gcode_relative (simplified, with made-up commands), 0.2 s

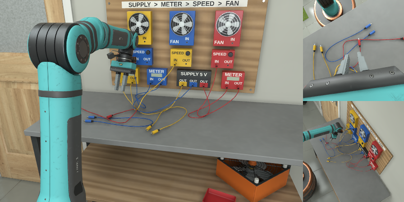R 606 254 138, -38 -4 -93, -12 99 0, 24. Camera -182 -471 499, 76 53 -37, 57 -82 -2

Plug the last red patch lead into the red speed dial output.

G91 G1 X-19.0 Y15.1 Z-29.5 A-1.2 B11.1 C-1.4 S24.3
